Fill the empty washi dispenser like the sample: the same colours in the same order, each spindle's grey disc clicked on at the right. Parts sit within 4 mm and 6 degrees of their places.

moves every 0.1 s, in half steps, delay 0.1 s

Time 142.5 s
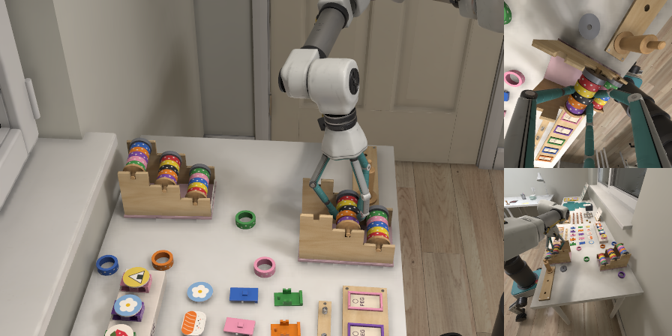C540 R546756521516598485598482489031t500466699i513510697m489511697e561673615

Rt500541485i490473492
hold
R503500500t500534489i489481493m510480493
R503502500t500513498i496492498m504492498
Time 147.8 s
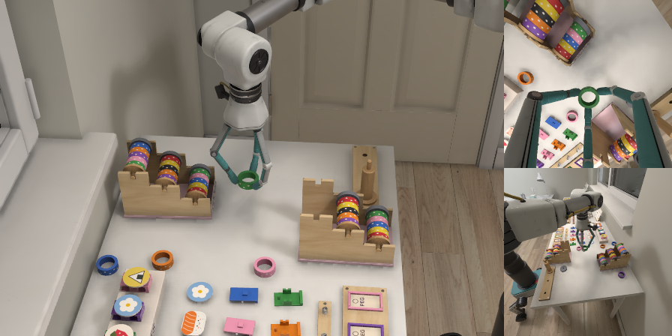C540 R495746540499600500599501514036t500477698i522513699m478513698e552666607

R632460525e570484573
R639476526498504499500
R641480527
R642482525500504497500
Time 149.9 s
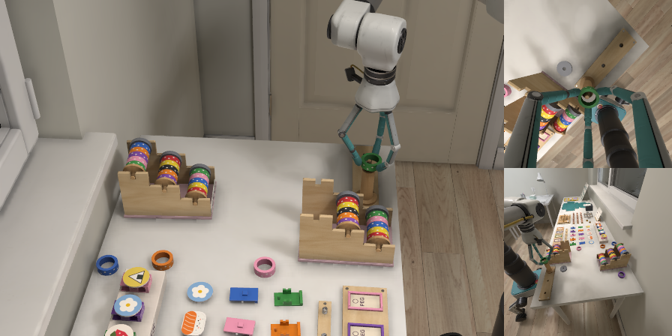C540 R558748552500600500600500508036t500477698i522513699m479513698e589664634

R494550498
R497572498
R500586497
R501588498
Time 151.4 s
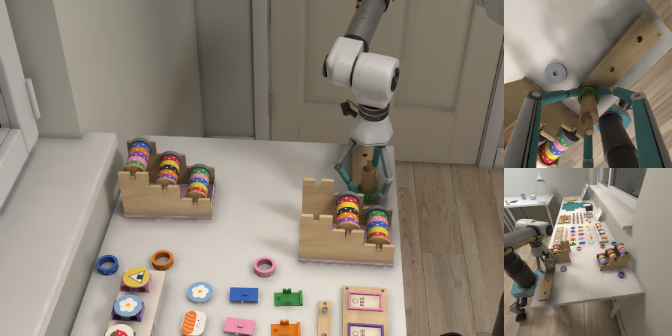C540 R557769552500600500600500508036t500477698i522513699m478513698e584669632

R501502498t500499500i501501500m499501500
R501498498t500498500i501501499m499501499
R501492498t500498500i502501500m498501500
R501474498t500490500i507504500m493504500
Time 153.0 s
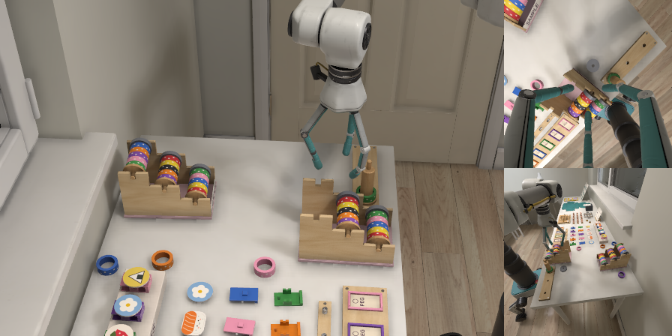C540 R537737535500600500600500508066t500461700i534520699m466520700e564662619

R394516404e418504407
R395522407
R396532408
R403552413
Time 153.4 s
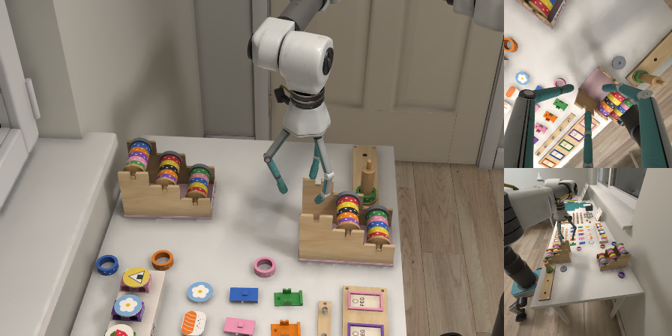C540 R519739520500600501600500507066t500461700i534520699m466520700e549663603

R413572423
R437596441
R458614463
R480616480
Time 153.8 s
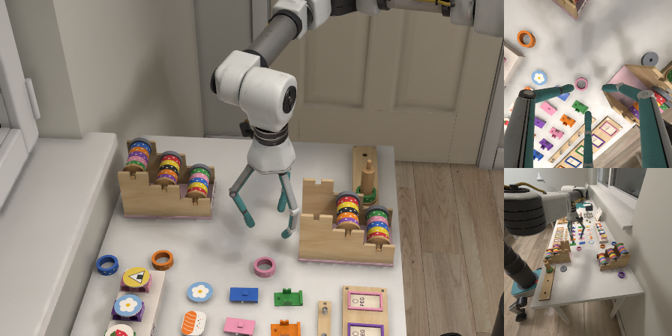C540 R504750507501600501600499507066t500461700i534520699m466520700e540668587

R493602492
R500576497
R503550500
R503526500
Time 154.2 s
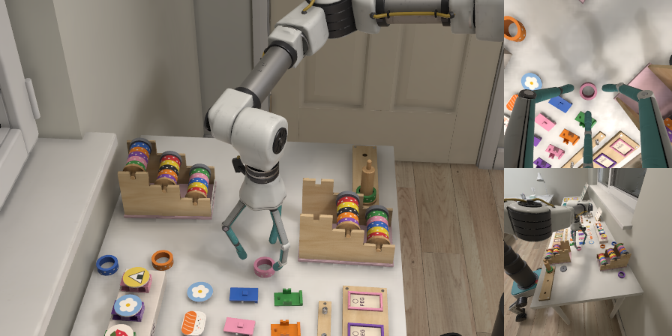C540 R501768505500600501600500507066t500461700i534520699m466520700e539677583

R503512500
hold
hold
hold
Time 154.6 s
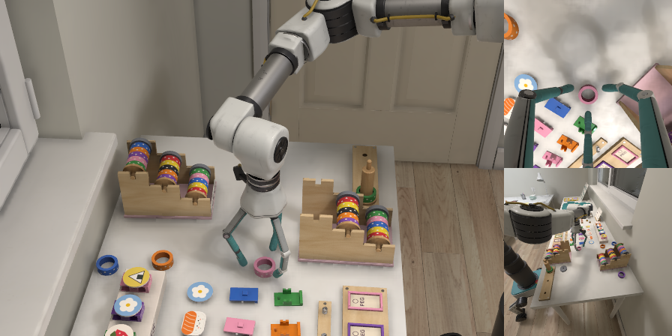C540 R501771505500600500600500507066t500461700i534520699m466520700e540678583

R504510498t500503500i498499501m503498500
R505522496t500509500i493496501m507495500
R505524496t500513500i490494500m511494500
R504516498t500513500i489494500m511494500
Rt500502499i498498499m502499499
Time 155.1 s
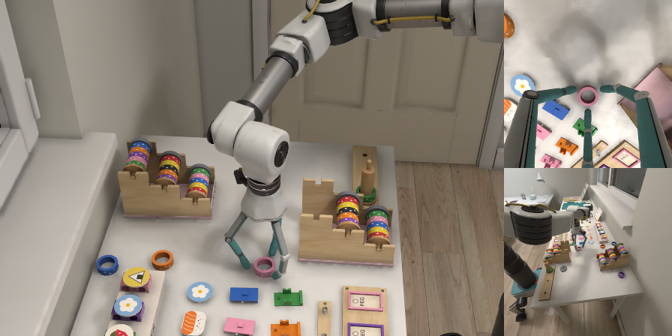C540 R502774505500600500600500507051t500469700i528516700m472516700e540680582

R503500500t500507498i491494498m509495498
R501496498t500514496i482489494m518490494
R501490498t500522493i473485490m527484490
R501470498
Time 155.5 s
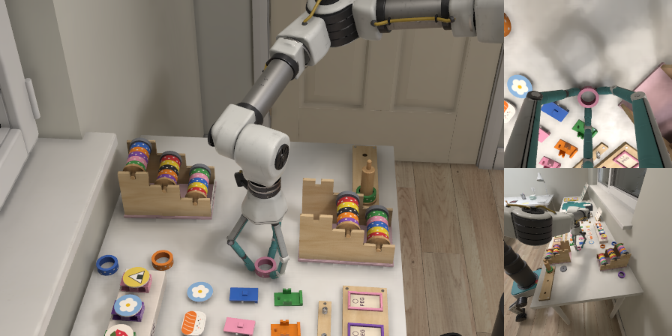C540 R502775505500600500600500507039t500475699i523513699m478513699e540680582

R503446500
R501408498498500499500i474484490e496454512
R503378500t500518495
R506358502
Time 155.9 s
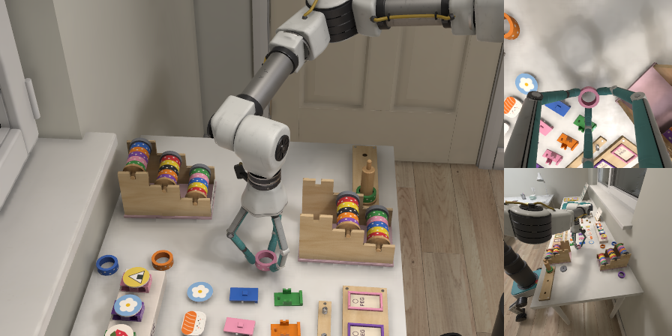C540 R502768505500600500600500507036t500477698i522513699m479513699e540677584

R517356511
R543380533
R572410557
R598444580
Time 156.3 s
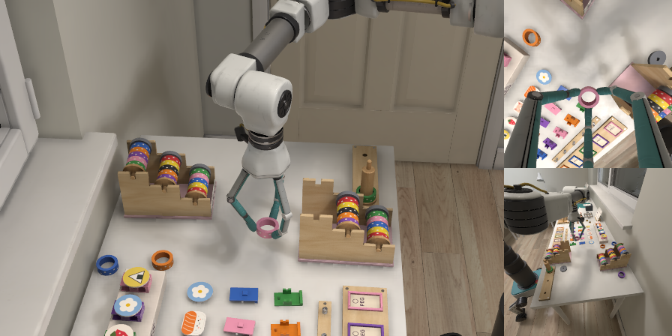C540 R504746506500600499600500507036t500477698i522513699m479513699e540666588

R609466591
R614476595
R616482596
R617482594e593484602
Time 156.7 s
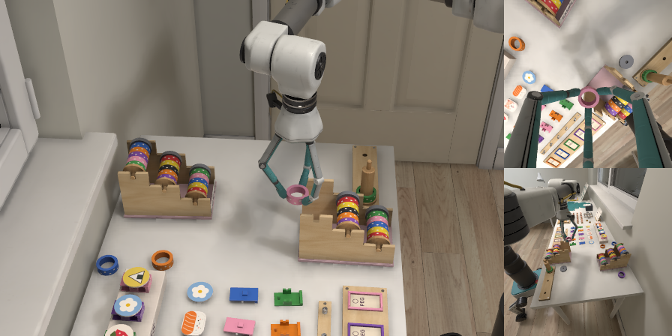C540 R520739520499600499600501507036t500477698i522513699m479513699e550663604

R617484594
R615482593
R615484593
R614494592
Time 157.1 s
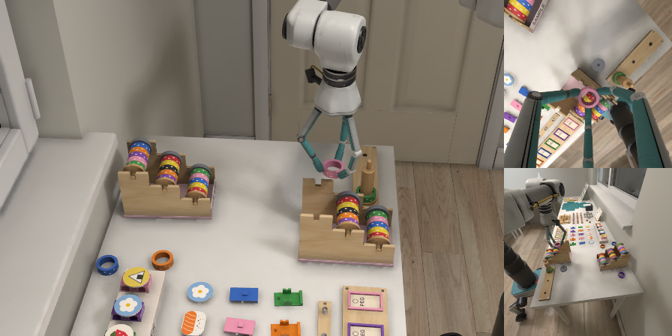C540 R538736536499600499600501507036t500477698i522513699m479513699e566661621

R608508585
R579538561
R544562534
R517566511
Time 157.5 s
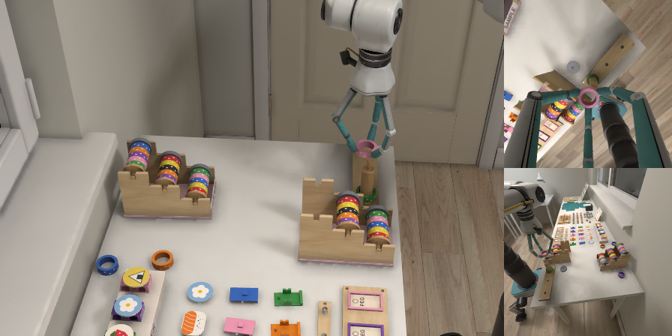C540 R554736549499600499600501507036t500477698i522513699m479513699e587661633

R504552501
R504528498
hold
hold
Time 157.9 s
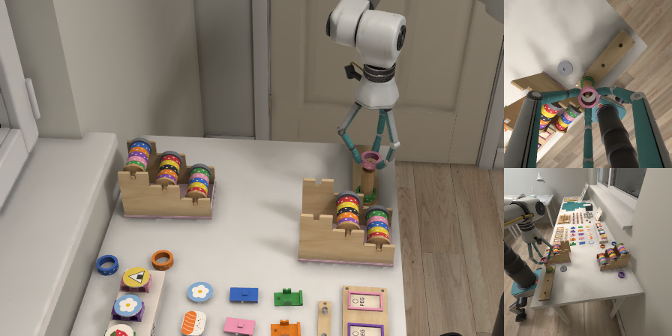C540 R558747552500600499600500507036t500477698i522513699m479513699e589663634

R501500498
hold
hold
hold
R498512496
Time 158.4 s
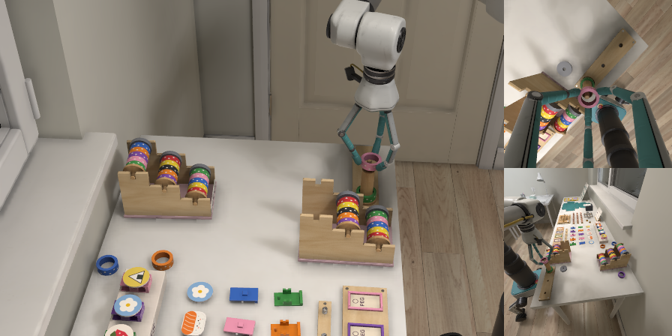C540 R558747552500600500600500507036t500477698i522513699m479513699e589663634

R495532496m526485490
R495564496
R497586498
R501584498e489516491
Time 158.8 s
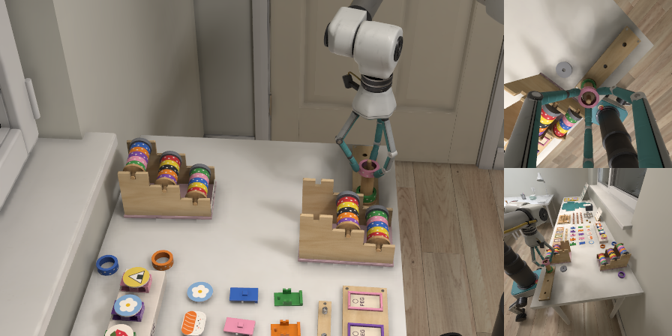C540 R557754552500600500600500507036t500477698i522513699m479513699e587665634

R503568500
R503538500502500501500
hold
R502504497
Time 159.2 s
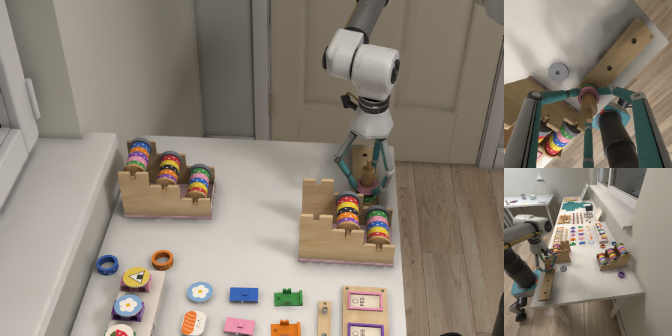C540 R557765552500600500600500507036t500477698i522513699m479513699e585667632

hold
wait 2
R501500498t500509498i486492496m513492496
R501504498t500501500i500500501m500500501
Rt500499500i501500500m499500500
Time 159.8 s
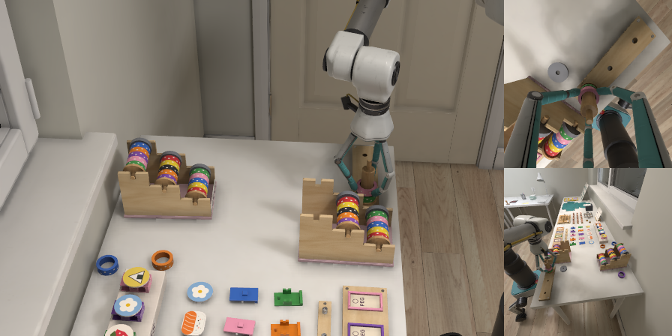C540 R557765552500600500600500507036t500477698i522513699m479513699e584667632

Rt500499500i501501500m499501500
Rt500498499i501501499m499501499
R501492498t500498500i502501500m498501500
R501474498t500491500i507504500m493504500
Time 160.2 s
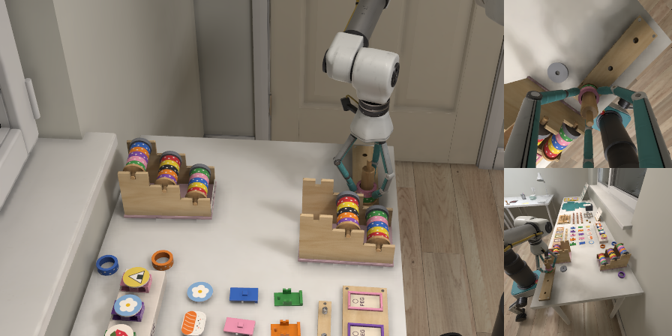C540 R557766552500600500600500507041t500475698i524515699m477515699e584668632

R501450498t500488501i509505500m490505500
R502414497500498500500t500489501i508504500
R500386500500496500500
R485372513500490503500
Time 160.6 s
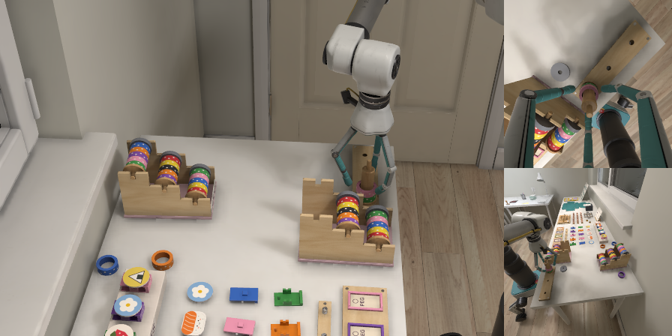C540 R557760552500600500600500507062t500463699i532519699m468519699e586666633

R466376532500486503500
R439400554502484504500
R418426571503484502500
R404454583503484502500
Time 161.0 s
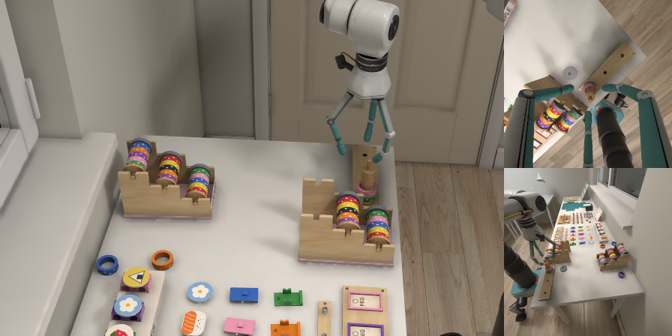C540 R552740556498600500599502514065t500461699i534520699m466520699e591661635

R399474589503486502500
R397488592502486504500
R396496594502488504500
R394500595502486504500
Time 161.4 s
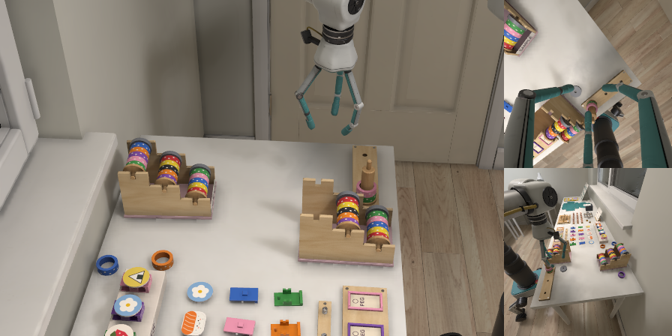C540 R536734570498600501598502522065t500461699i534519699m466520699e595660637

R393500594502486504500
R394500593502486504500
R394500593502488504500e470496490
R396500594504488505500
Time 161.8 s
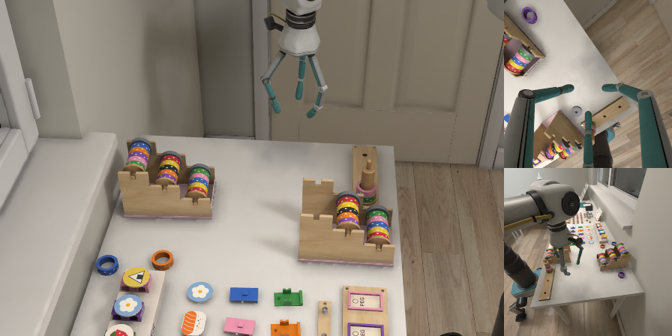C540 R520735584497600501596503529065t500461699i534519699m466520699e593660636

R396498594504486505500
R396498594504486505500
R397500592502486504500
R397500592502488504500
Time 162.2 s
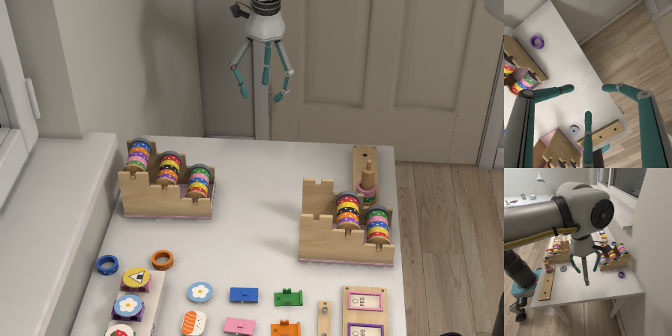C540 R500735602495600501593504537065t500461699i534519699m466520699e587660633

R397500592504488505500
R399498589504488505500
R407498582504488505500
R426498564502490504500
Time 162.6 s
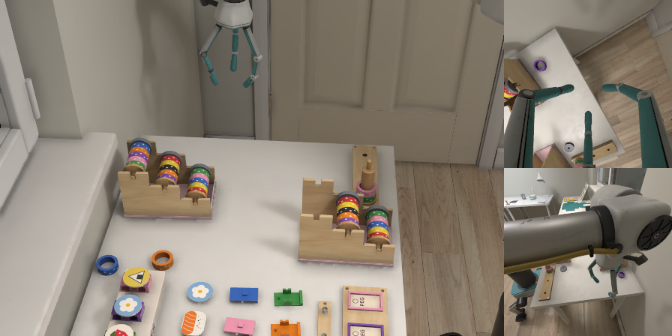C540 R485736615494600501591505542065t500461699i534519699m466520699e577661628

R448498546503492502500
R472498524
hold
R499496502
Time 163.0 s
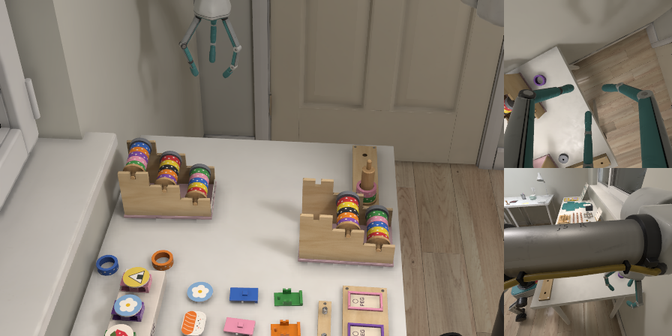C540 R472736626492600502588506548065t500461699i534520699m466520699e568661622

hold
hold
hold
B502503500
B507511500
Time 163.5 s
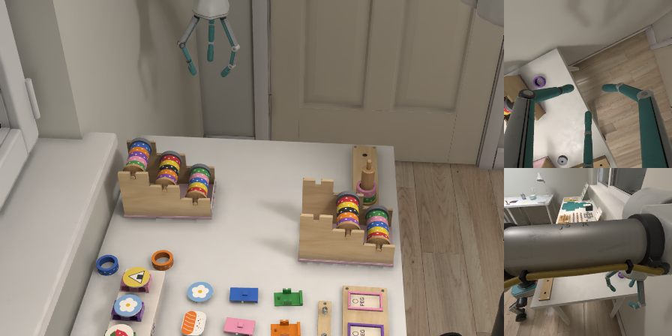C540 R472736627492600503588506548065t500461699i534520699m466520699e568661622

B516524500
B524537500
B530547500
B533552500
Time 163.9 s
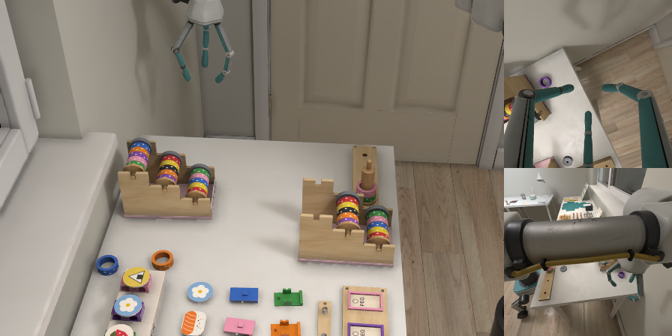C540 R467737620492600502588506548065t500461699i534520699m466520699e564661613

B534553500
B532549500
B528542500
B522532500
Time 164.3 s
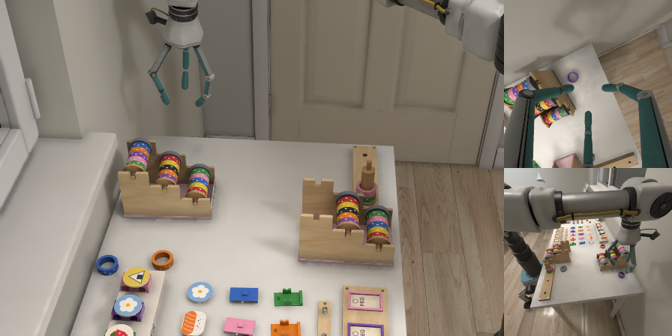C540 R457735594492600503588506548065t500461699i534520699m466520699e554661590

B514520500
B506508500
hold
hold
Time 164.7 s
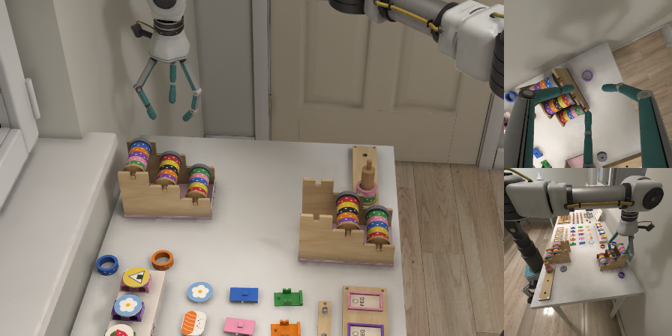C540 R452736583492600503588506548065t500461699i534520699m466520699e548661579

hold
hold
hold
hold
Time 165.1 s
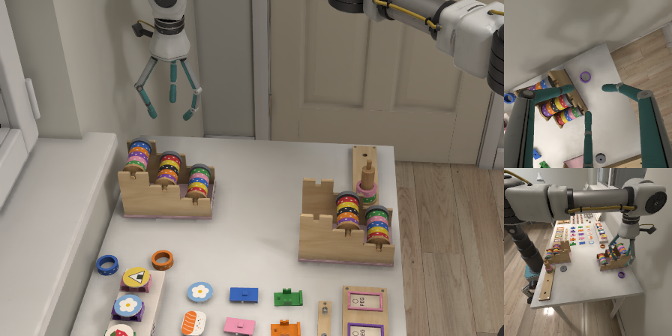C540 R452737586492600502588506548065t500461699i534520699m466520699e548661580

hold
hold
hold
R498516499
